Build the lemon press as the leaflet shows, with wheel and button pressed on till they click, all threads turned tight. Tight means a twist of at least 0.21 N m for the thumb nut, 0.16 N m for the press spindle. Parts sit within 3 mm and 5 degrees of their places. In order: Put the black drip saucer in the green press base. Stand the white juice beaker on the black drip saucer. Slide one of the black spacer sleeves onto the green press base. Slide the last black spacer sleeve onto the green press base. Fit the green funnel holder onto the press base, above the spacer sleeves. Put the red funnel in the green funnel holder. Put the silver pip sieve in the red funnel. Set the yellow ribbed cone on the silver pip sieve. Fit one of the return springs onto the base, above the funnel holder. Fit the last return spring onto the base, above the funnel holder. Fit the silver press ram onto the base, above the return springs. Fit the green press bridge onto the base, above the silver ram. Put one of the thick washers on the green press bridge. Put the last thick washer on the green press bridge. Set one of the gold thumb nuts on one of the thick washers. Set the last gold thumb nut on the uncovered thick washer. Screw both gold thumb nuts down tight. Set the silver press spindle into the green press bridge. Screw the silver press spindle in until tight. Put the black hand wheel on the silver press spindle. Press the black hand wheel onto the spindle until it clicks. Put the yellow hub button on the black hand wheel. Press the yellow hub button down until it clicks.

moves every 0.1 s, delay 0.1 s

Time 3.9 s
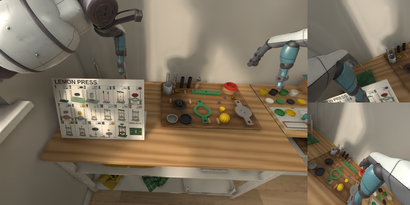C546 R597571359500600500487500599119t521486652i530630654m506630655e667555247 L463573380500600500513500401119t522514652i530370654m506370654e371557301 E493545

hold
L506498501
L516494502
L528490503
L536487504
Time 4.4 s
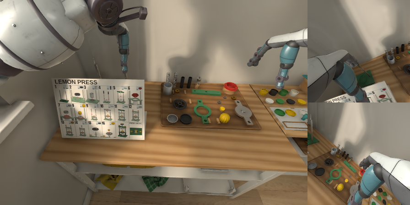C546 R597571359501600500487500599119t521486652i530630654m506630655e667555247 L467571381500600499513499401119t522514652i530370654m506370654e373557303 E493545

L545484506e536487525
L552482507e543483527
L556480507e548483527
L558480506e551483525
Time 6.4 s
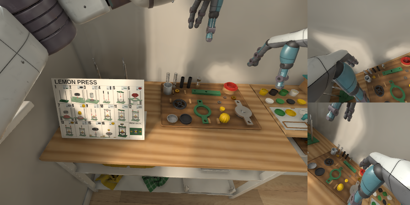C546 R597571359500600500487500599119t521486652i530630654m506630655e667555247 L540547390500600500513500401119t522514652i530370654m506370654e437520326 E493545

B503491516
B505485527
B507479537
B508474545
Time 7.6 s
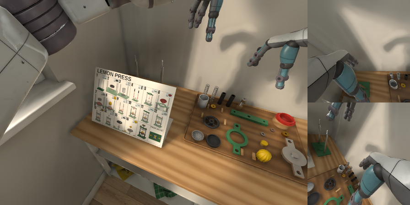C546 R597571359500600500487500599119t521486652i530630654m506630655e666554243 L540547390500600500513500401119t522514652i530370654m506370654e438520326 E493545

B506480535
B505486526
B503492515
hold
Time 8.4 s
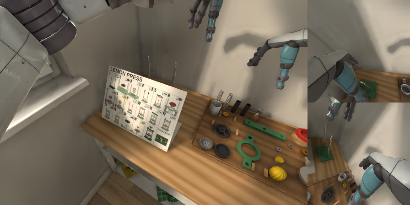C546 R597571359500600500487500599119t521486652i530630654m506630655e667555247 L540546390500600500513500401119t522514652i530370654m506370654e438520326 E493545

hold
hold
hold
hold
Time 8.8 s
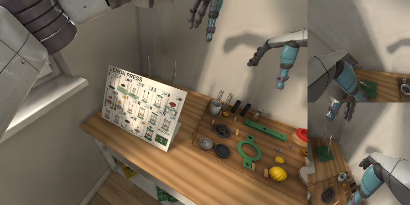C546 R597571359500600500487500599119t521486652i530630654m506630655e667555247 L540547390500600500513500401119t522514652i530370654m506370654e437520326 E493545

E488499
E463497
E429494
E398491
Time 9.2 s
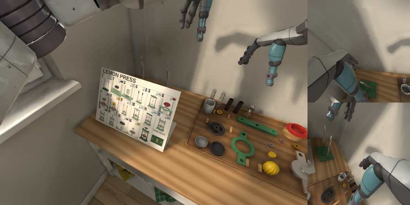C545 R586571367500600500479500598119t521486652i530630654m506630655e665555261 L526547393500600500521500402119t522514652i530370654m506370654e430520321 E488545

E380489
E378489
E394491
E425494
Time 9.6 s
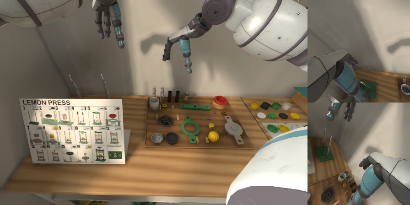C543 R510572393500600501435500576119t521486652i530630654m506630655e630556337 L446548388500600500565500424119t522514652i530370654m506370654e395521278 E459542

hold
hold
hold
hold
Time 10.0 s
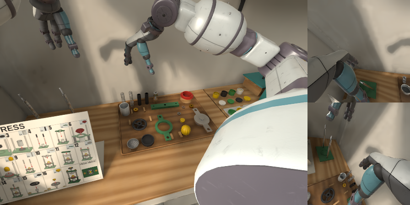C542 R478572393500600501422500562119t521486652i530630654m506630655e607556361 L416548375500600500579500438119t522514652i530370654m506370654e387522257 E448542

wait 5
R499501499500499500500
R499502498500498499500
R499503498500498499500e498500501
R498503497500497499500e498502501
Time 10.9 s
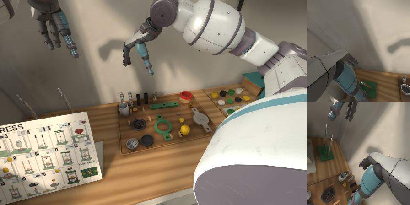C542 R478573392501600501420500560119t521486652i530630654m506630655e606555362 L415548375500600500579500439119t522514652i530370654m506370654e387522257 E448542

R498504497500496499500e498501501
R497504497500496499500e499498501
R497505495499495498500e498499502
R497505494499494498500e497499502
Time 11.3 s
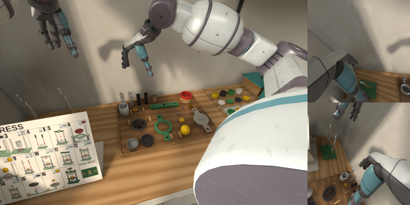C542 R477574391503600501417502556119t521486652i530630654m506630655e606555362 L415548374500600499579500439119t522514652i530370654m506370654e387522257 E448542

R497506495500494498500e496500502
R497506495500494498500e496499502
R497507493499493498500e497498502
R497508493499492498500e499498501
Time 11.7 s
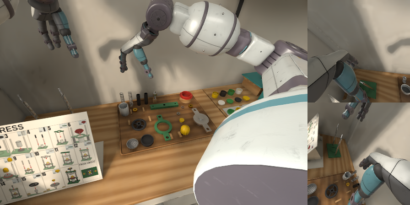C542 R476577388506600501412505548119t521486652i530630654m506630655e604555363 L415548375500600500579500439119t522514652i530370654m506370654e387522257 E448542

R497508493500492498500e496498502
R496507493500492498500e498497502
R497510492499491497500e496498503
R497507493499491497500e496496503
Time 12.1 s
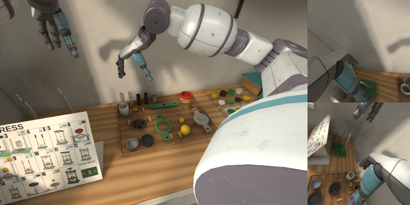C542 R474581385510600501407509536119t521486652i530630654m506630655e603554364 L415548374500600499579500439119t522514652i530370654m506370654e387522257 E448542

R498509492499491498500e499496501
R498509492500490498500e499495501
R499510492500490498500e499495501
R499509492499490498500e497496502
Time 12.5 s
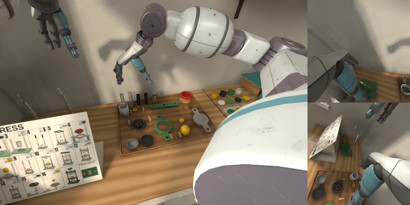C542 R474585382514599503403513522119t521486652i530630654m506630655e602552365 L415548375500600500579500439119t522514652i530370654m506370654e387522257 E448542

R499510492499490498500e497495502
R500509493499490498500e499495501
R501509493499490498500e498495501
R501510492499489498500e500496501
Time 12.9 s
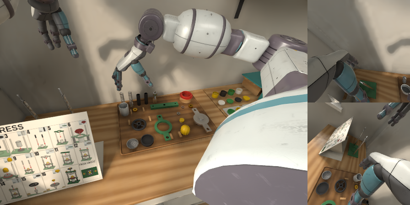C542 R474589378516599504402516507119t521486652i530630654m506630655e601551365 L415548375500600500579500439119t522514652i530370654m506370654e387522257 E448542

R501511492499489499500e498497501
R501509494499490499500e499495501
R503509494498490499500e501494500
R503509494498490499500e502496500
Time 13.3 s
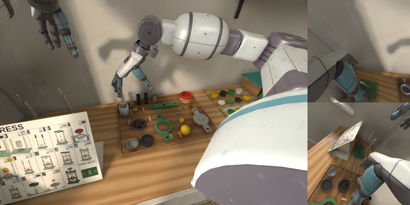C542 R474593375518598505402518491119t521486652i530630654m506630655e601548366 L415548375500600500579500439119t522514652i530370654m506370654e387521257 E448542

R503510494499491500500e500495500
R503510494499491500500e501495500
R504509495498491500500e500496500
R504509495498491500500e501497500
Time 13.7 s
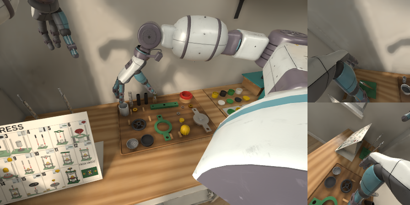C542 R476598373518598506405519476119t521486652i530630654m506630655e601546365 L415548375500600500579500439119t522514652i530370654m506370654e387522257 E448542

R504509495498491501500e502497499
R504509495498491501500e503497500
R504509495498492501500e503497500
R504508496499493501500e502498499
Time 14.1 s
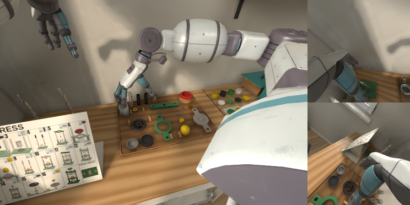C542 R477602371516599506409517463119t521486652i530630654m506630655e602545365 L415548375500600500579500439119t522514652i530370654m506370654e387522257 E448542

R504508496499493502500e502498499
R504509495498493502500e502499500
R504508496498493502500e502499500
R503507496498494502500e502499500
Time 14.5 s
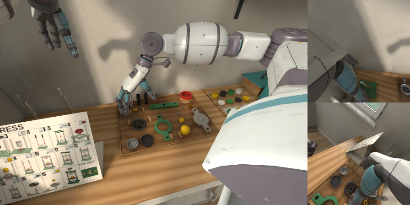C542 R479605369513599505413514453119t521486652i530630654m506630655e603544364 L415548375500600500579500439119t522514652i530370654m506370654e387522257 E448542

R503507497498494502500e502499500
R504508497499494502500e502500499
R504507497499495502500e503500498
R503507496498495502500e502500499
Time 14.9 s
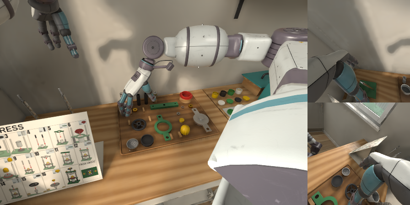C542 R480609367509599504417510445119t521486652i530630654m506630655e604544364 L415548375500600500579500439119t522514652i530370654m506370654e387522257 E448542

R503506497498496502500e502500499
R502506498499496502500e502500499
R502505498499496502500e502500499
R502505497499497502500
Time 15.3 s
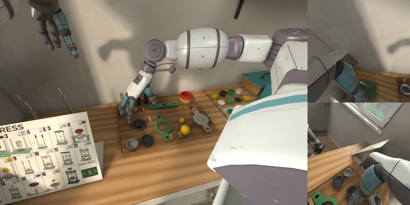C542 R481611366506600503421506439119t521486652i530630654m506630655e605544363 L415548375500600500579500439119t522514652i530370654m506370654e387522257 E448542

R502505497499497502500
R502504498499497502500
R501503498499497502500
R501503498
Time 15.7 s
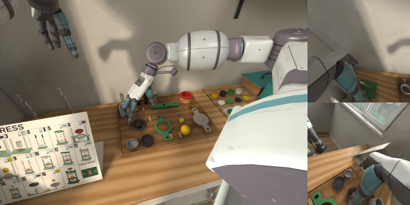C542 R482613365503600501424503436119t521486652i530630654m506630655e606544363 L415548375500600500579500439119t522514652i530370654m506370654e387522257 E448542

R501503499499498501500
R501503499
R500502499500499501500
R500502499500499501500
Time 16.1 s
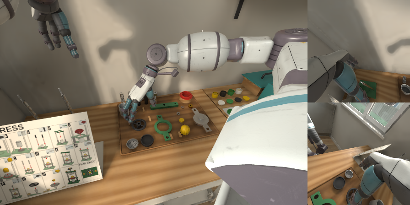C542 R482615364501600500425501434119t521486652i530630654m506630655e606544362 L415548375500600500579500439119t522514652i530370654m506370654e387522257 E448542

hold
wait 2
Rm500499500
Ri497500500m500482500
Ri494500500m500450485
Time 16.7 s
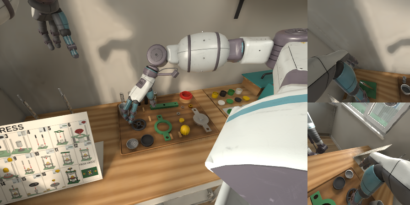C542 R482615364500600500426500433119t521486652i530630654m506630654e607544362 L415548375500600500579500439119t522514652i530370654m506370654e387522257 E448542

Ri493500499m502434457
Ri495500499m503450443
Rm503478458
hold
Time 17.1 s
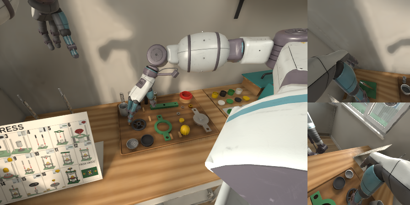C542 R482615364500600500426500433088t521486652i523629653m508560612e606544362 L415548375500600500579500439119t522514652i530370654m506370654e387522257 E448542

Rm500499495
hold
hold
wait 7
R501505496500503500500t500501500i500492502 L494500493
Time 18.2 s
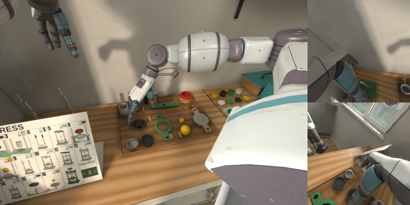C542 R482615364500600500426500433086t521486652i522629653m508555593e606544362 L415548375500600500579500439119t522514652i530370654m506370654e387522257 E448542

R502511493500508500500t500505501i500488502 L488500485
R502513490500511501500t500508501i500487501 L483500478
R502513490500514501500t500509501i500493500 L480500474
R503516490500517500500t500510500i500495500 L477500471e478501470
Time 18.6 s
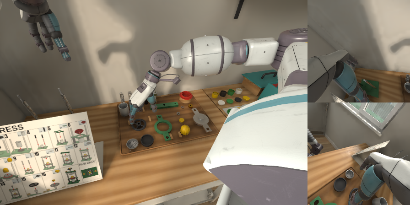C542 R483620361500600500418500443072t522493653i522615654m508555593e609543360 L410548368500600500579500439119t522514652i530370654m506370654e383523252 E448542

R503517490500519500500t500505500 L476500469
R503517490500520501500t500505500 L477499471
R503517491500521501500i500497500 L480500474
R503517492500521500500t500509501i500491501m500500497 L484499479
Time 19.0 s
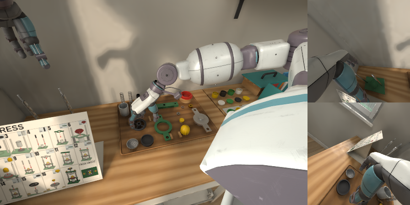C542 R484627357500600500405500469062t522501653i522612654m508555593e615541357 L400548355500600500579500439119t522514652i530370654m506370654e374524239 E448542

R503517493500521500500t500503500i499500500m500500499 L488500485499501500500
R504518494501521500500 L494501492
R505519494501521500500
R504519495500520501500
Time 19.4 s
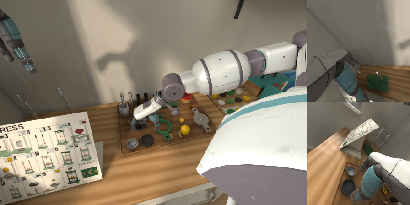C542 R486635354500600500400500500057t522505653i521610655m508555592e617540354 L396548349500600500578500438119t522514652i530370654m506370654e369526232 E448542

R504519496500518501500 L500500501
R503517497500515500500
R501516499501512500500
R500515500501507500500
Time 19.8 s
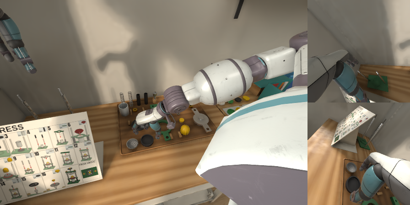C542 R487643352500600500403500526058t522505653i521611654m508555592e617541354 L396548349500600499578500438119t522514652i530370654m506370654e369526232 E448542

R500513500500504500500 L500500500
R501508500
hold
hold
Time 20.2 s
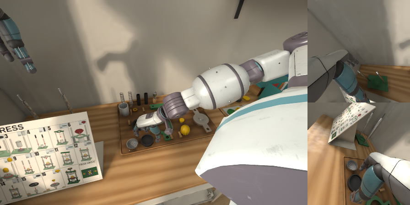C542 R487647352500600500405500531058t522505653i521611654m508555592e615543356 L396548349500600499578500438119t522514652i530370654m506370654e369526232 E448542

hold
hold
R499508502
R499516503501500499500t500502500i501498500
R500517502t500505500i501494500
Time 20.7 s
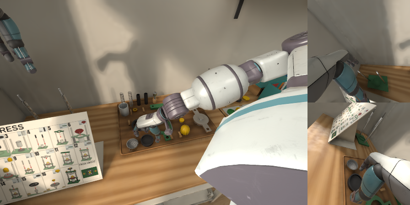C542 R487649353500600500405500531058t522505653i521611654m508555592e615543357 L396548349500600499578500438119t522514652i530370654m506370654e369526232 E448542

R500512501t500508500i500491500
R500506500t500510500i500490500
Rt500511500i500490500
Rt499511500i500490500
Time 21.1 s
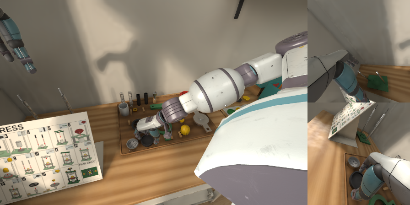C542 R487654353500600501405500531043t522514653i522601655m508555592e612545358 L396548349500600499578500438119t522514652i530370654m506370654e369526232 E448542

Rt500499500i500498500
Rt501504500i501493500m500500498
Rt501511499i501488499m500499496
Rt501514499i502487499
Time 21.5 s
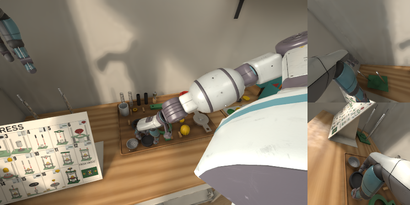C542 R487654353500600501405500531041t521515653i521598655m508555591e612545358 L396548349500600499578500438119t522514652i530370654m506370654e369526232 E448542

Rt501516498i502485498m500500496
Rm500500496
Rm500500496
Rm500500496
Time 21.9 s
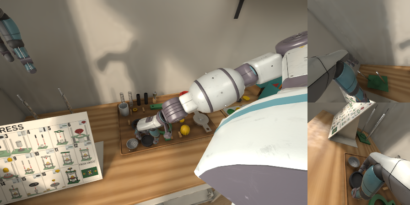C542 R487654353500600501405500531040t522516653i522598655m508554586e612545358 L396548349500600499578500438119t522514652i530370654m506370654e369526232 E448542

hold
R500499500m500500496
R500493500
R499485501m500501497
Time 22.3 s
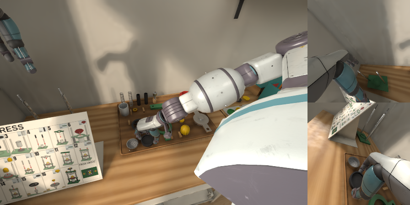C542 R487653353500600501405500531040t522516653i522597655m508554581e612545358 L396548349500600499578500438119t522514652i530370654m506370654e369526232 E448542

R494477505
R487473511
R477472522
R467472531
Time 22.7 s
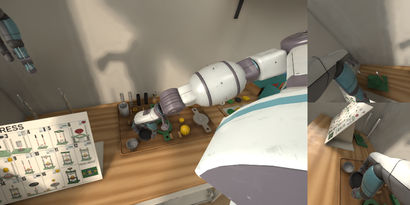C542 R483643357500600501405500531040t522516653i522597655m508555579e613543357 L396548349500600499578500438119t522514652i530370654m506370654e369526232 E448542

R459474536
R455475538
R452477537e462510523
R451478536e458506523
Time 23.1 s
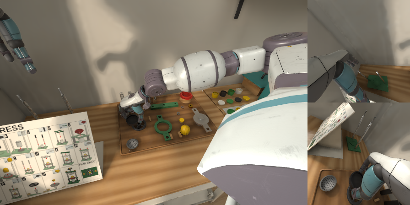C542 R465632372501600500405500531040t522516653i522597655m508555579e603548364 L396548349500600499578500438119t522514652i530370654m506370654e369526232 E448542

R447479537
R446482534
R445485531
R444486528
